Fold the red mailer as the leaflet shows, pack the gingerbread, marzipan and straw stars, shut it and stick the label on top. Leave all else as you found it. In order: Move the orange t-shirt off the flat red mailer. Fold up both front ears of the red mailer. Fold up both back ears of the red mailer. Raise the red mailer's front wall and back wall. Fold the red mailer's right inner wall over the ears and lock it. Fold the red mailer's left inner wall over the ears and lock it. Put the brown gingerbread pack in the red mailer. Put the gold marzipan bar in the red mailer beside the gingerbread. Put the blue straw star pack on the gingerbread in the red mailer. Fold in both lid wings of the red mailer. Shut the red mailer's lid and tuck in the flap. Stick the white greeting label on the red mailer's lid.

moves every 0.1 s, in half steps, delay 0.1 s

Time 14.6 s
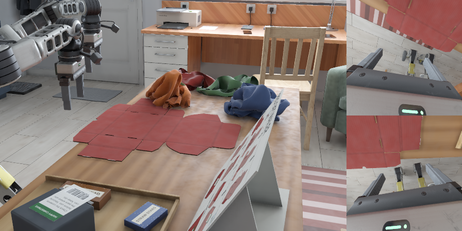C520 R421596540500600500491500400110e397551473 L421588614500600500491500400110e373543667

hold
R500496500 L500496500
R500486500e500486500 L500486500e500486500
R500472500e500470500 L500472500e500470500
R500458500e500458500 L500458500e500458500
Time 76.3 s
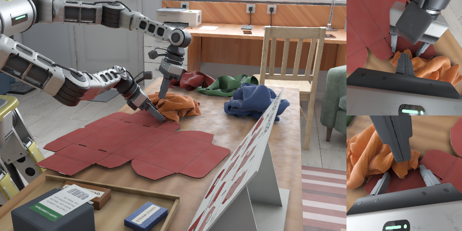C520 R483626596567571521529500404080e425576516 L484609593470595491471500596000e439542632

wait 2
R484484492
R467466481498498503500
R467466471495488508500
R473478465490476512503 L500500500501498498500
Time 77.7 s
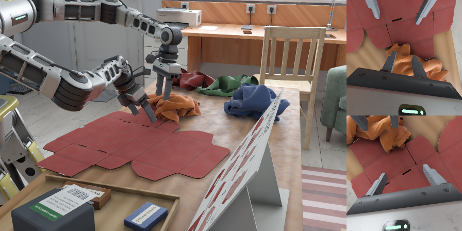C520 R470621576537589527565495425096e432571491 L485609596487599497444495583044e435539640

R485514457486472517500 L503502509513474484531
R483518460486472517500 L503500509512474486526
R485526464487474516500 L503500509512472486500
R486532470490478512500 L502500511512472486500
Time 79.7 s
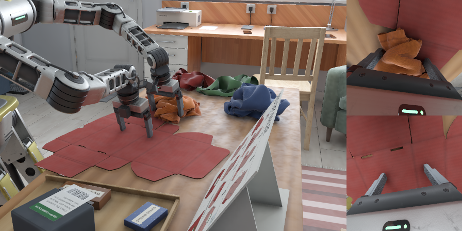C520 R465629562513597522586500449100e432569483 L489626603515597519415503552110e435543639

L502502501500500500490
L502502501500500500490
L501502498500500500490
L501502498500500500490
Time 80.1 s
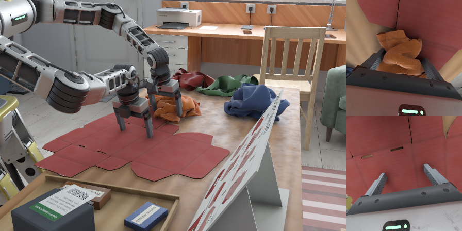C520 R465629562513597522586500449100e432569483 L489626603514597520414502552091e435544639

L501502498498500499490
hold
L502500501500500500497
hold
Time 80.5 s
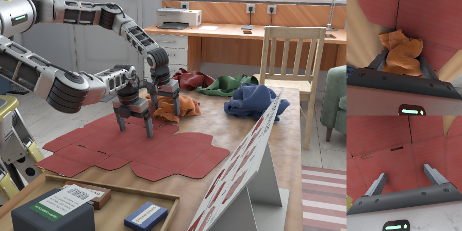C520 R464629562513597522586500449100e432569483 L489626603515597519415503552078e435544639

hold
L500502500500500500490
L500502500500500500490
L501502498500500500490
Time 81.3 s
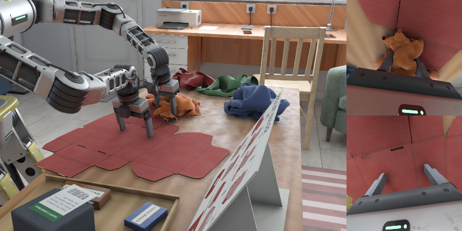C520 R464629562513597522586500449100e432569483 L490626603515597519415503552050e435544639

hold
L499502502500500500490
L499502502500500500490
L502502501500500500490
L502502501500500500490
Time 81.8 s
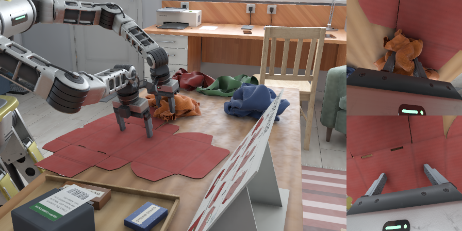C520 R464629562513597522586500449100e432569483 L489626603515597519415503552040e435544639

L500502500501500503493
hold
L500502500500500500500
hold
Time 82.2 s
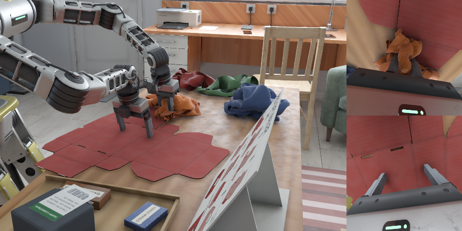C520 R464629562513597522586500449100e432569483 L490626603515597519415502552026e435544639

L499502502500500500490
L500502500502500501490
L500502500502500501492
L500502500499500502492
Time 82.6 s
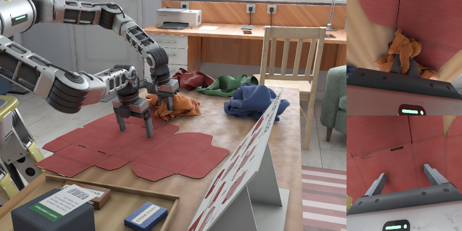C520 R464629562513597522586500449100e432569483 L490626603515597519415503552017e435544639

L502502501499500502494e501494498
L502504501500500500494
L500502500500500500495
L500502500500502500495
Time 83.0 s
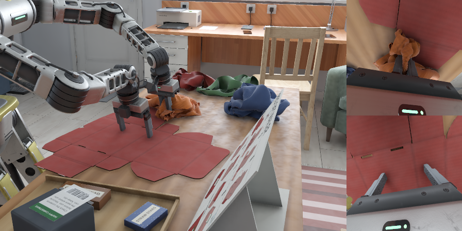C520 R464629562513597522586500449100e432569483 L489626603515597519414503552010e435543639

L502502501500502500495
hold
hold
hold
R496520495 L503498502
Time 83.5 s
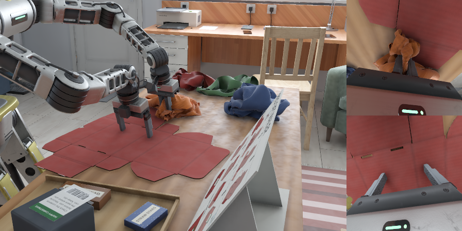C520 R464629562513597522586500449100e432569483 L489626603515597519415503552010e435543639

R496526495 L504494505
R496532495 L506494509
R496536495 L510498511
L513500516
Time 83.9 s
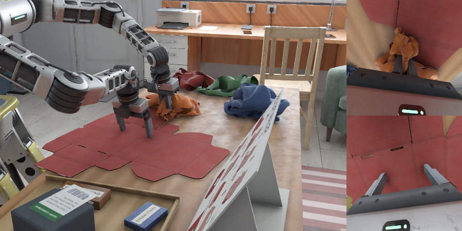C520 R464629562513597522586500449100e432569483 L490625603515597519415503552010e435542640

R496538495 L517500521
L518500524
L518500526
L521500530
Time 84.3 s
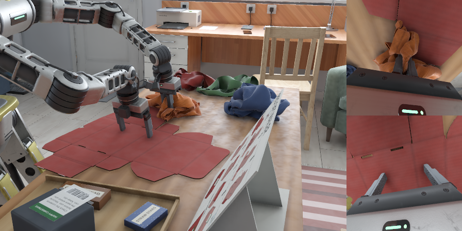C520 R464629562513597522586500449100e432569483 L491625606514597518415503553010e435543640

L523500534504498498500
L523500534
R503502499500500500500 L499502497500500500500
hold
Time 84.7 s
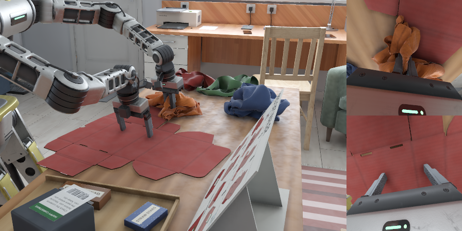C520 R465629562513597523586500449100e432569483 L493625609514597518415503552010e434543641

R502502501500500500500
hold
hold
R500508500 L504500493498516503500
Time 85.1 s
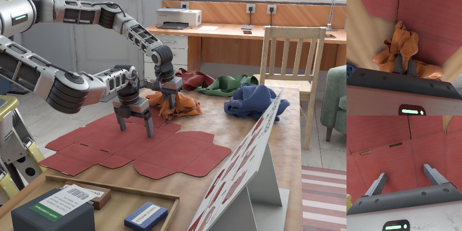C520 R465629562513597522586500450100e432569483 L492625608514597518415502552010e434543641

R500512500 L505500489498532506500
R500516500 L504500486498538506500
R500520500 L505500484497538505500
L507498483496538507500
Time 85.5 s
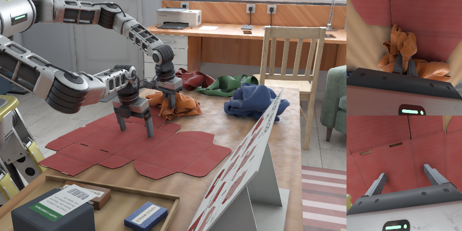C520 R465629562513597522586500449100e432569483 L493625607513598514428500569010e434543641

L508500481496540507500
L507500478496540507500
L506500480497540505500e504496493
L505498477497540505500e507494490
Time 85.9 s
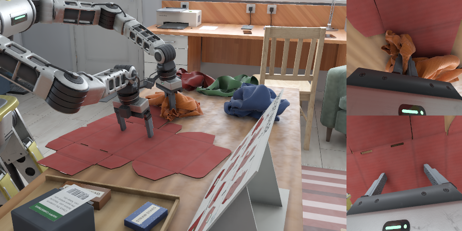C520 R465629562513597522586500449100e432569483 L494625605511599510449497586010e435544640

L506500476496540507500
L505500477496540507500
L505502474496542507500
L506502473495542508500
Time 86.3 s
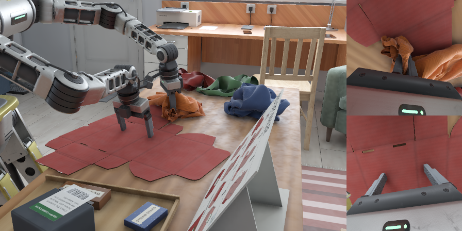C520 R465629562513597522586500449100e432569483 L495624602509599507474496596010e436543638

L503502473495542508500
L503502473495542508500
L501502472495542508500
L501504472495542508500
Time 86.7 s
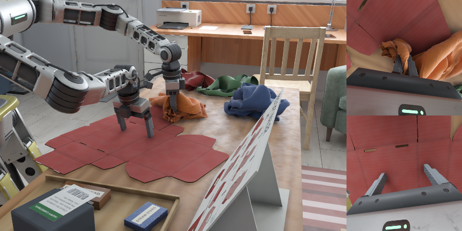C520 R465629562513597522586500449100e432569483 L496624600505600504501496600010e437544636

L500504474495542508500
L499504468493542510500
L499506466493540510500
L498514470494528506500
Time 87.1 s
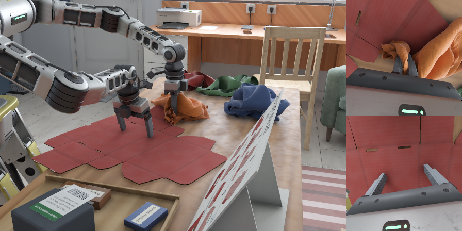C520 R465629562513597522586500449100e432569483 L497624597502600502527497596010e438546632

L495524478e504508486
L494528484495506504500
L492526483
L492526483
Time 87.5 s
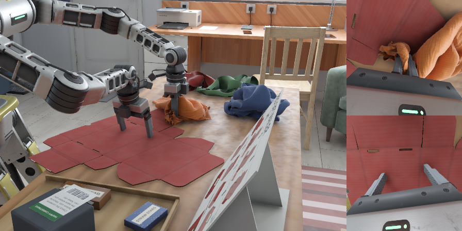C520 R465629562513597522586500449100e432569483 L497627596502600502534498594010e439547629

hold
hold
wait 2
R501514503 L496506492498504503500
R501510503 L498492499499500502500
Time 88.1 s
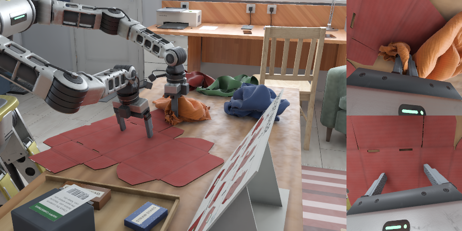C520 R465629562513597522586500449100e432569483 L498627596502600502534498594010e439547629

R504508505 L497492505499498502500
R507508507 L491496511499496502500
R509508508 L484500521501494503500
R509508508 L476502530501490503500
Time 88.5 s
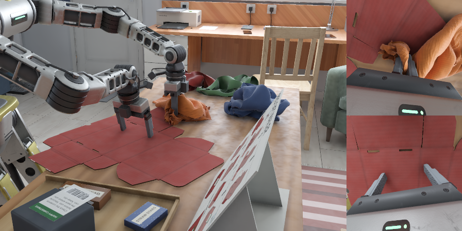C520 R465629562513597522586500449100e432569483 L497625596502600502531498595010e438546631

R510508507 L470504535502488501500
R510508507 L466504537502486501500
R508508505 L463504538501484503500
R508508505 L463502535501484503500
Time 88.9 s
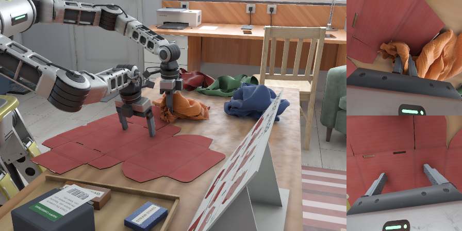C520 R467629564513597522586500450100e433569485 L492625602502600502522498598010e435545640

R508508505 L465502527501488503500e481488533
R508508505 L472502520502490501500
L480502516
L488504511501496503540
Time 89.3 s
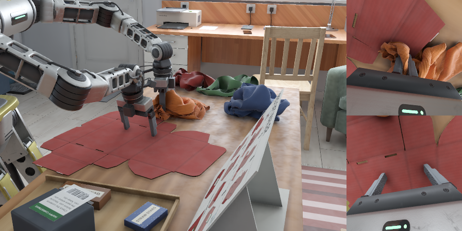C520 R468629565513597522586500450100e433569487 L485625608502600502511498599010e431543647

hold
L498502503
hold
L501500498500500500521
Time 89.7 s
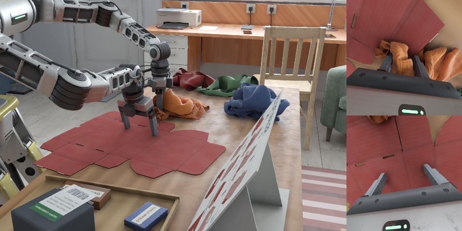C520 R468629565513597522586500450100e433569487 L483625609501600502510498600050e430543648

hold
L501498498500502500503
L502476501
L503452499500500500517
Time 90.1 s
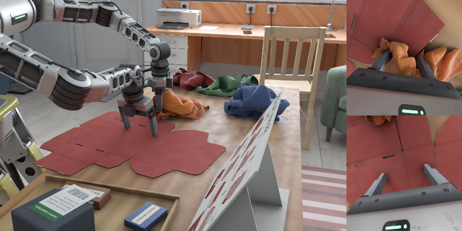C520 R468629565513597522586500450100e433569487 L483625609501600502510498599074e430542648

L509442494
L514446485500500500516
L524454475
L532462466501500503504
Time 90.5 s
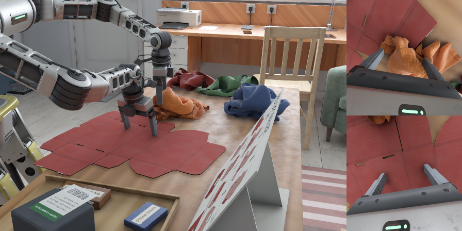C520 R468629565513597522586500450100e433569487 L485614608501600502510498599107e430538649

L537468462
L537474462500500500500e527486455
L524486478
L510496492
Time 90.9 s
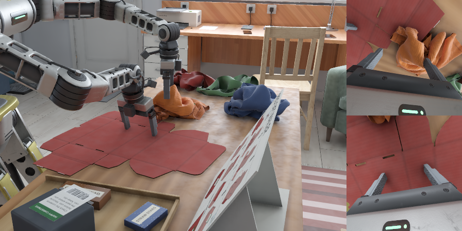C520 R468629565513597522586500450100e433569487 L492606600500600502510498599110e435535641

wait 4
L502502501
hold
hold
hold
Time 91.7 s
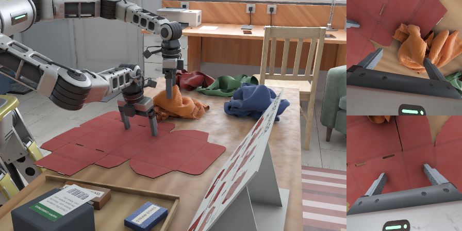C520 R468629565513597522586500450100e433569487 L493606599501600502510498599110e436535639

hold
hold
hold
hold
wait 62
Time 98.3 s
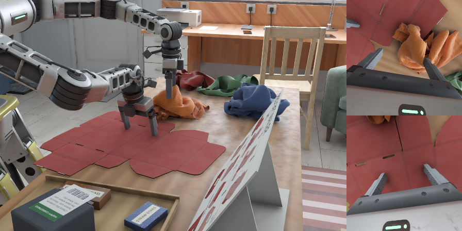C520 R468629565513597522586500450100e433569487 L493606599501600502510498599110e436535639

R501512498 L499526494499512502500
R501514498 L498552489497524501500
R501518498 L499564487496530502500
R501520498 L501562491496528502500
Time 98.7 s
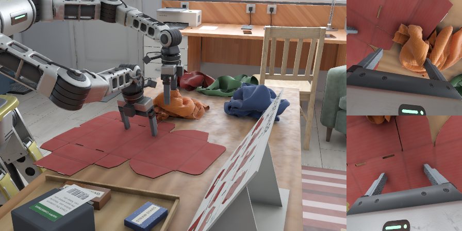C520 R468629565513597523586500450100e433569487 L492613598500600501521499598110e436538638

L502562494499518502500
L501560498500508500500
L501552498500504500500
L500542500
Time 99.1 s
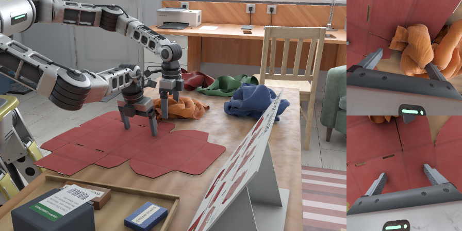C520 R468629565513597523586500450100e433569487 L492625597500600500533500594110e437545635

L500526500
L498518499497500501470
L498516499496500502500
hold
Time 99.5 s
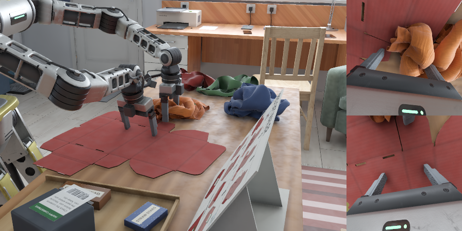C520 R468629565513596523586500450100e433569487 L493627597501600502533498594087e437547634

hold
L494514494495500504469
hold
hold
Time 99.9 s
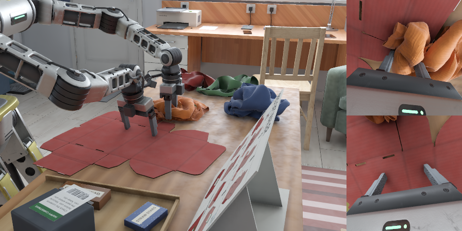C520 R468629565513597523586500450100e433569487 L493627598501600502533497594051e437547634

hold
L493514493495500504490
L493514493495500504490
L496514492495500504490
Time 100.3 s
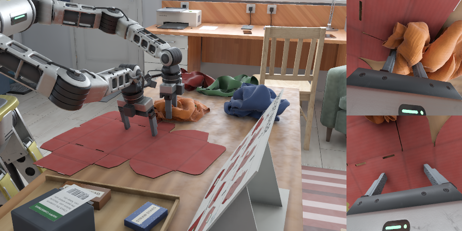C520 R468629565513597523586500450100e433569487 L493627598501600502533498594042e437547634

L496514492495500504490e502498497
L494514491495500504490e501500498
L494514491496500502492
hold
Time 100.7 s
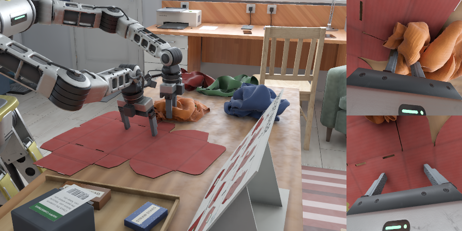C520 R468629565513596523586500450100e433569487 L493627597501600502533498594027e437546633

hold
L494514494495500504490
L494514494495500504490
L496516492498500503490
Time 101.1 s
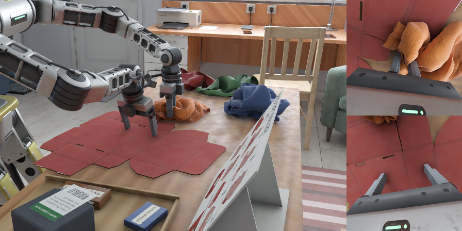C520 R468629565513596523586500450100e433569487 L493627598501600501533499594019e437546634

L496516492498500503490
L494514491496500502492
L494516491495500504493
L494516491497500505494
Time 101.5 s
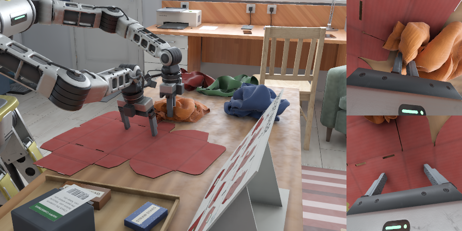C520 R468629565513597523586500450100e433569487 L493627598501600501533498594011e437546634

L494516491498500503495
L494516491496502502495
L494516491495502504495
hold
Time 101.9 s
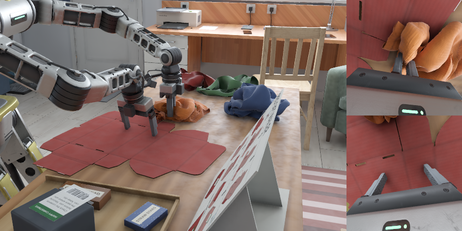C520 R468629565513596523586500450100e433569487 L493627598501600501533498594011e437546634

L494516491498500503500
hold
hold
hold
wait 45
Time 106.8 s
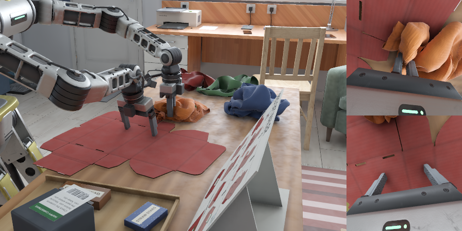C520 R468629565513596523586500450100e433569487 L493627598501600502533498594011e437546634

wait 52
L494514491495498504500
L494512491495486504500
L497510491496472502500
L497510491498464503500
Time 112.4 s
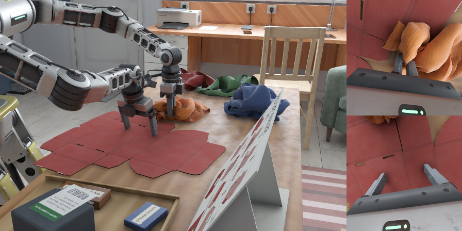C520 R468629565513597523586500450100e433569487 L493627598501600501529499596011e437546634

L496512492498460503500
L496512492496460502500
L496512492496460502500
L494512494496460502500
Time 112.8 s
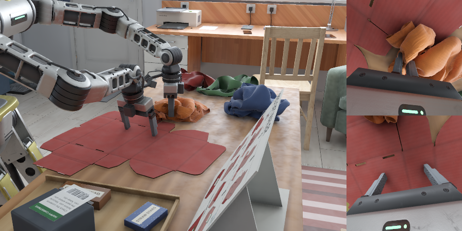C520 R468629565513597523586500450100e433569487 L493627598501600501503499600011e437547634

L494512494498460503500e503500495
L496512492498460503500
L494512491496460502500
L494512491496460502500
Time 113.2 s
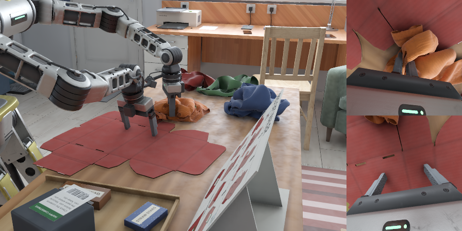C520 R468629565513597523586500450100e433569487 L493627598501600501475499597011e437546634

L494512491496460502500
L495512489496460502500
L495512489495458504500
L495512489495458504500
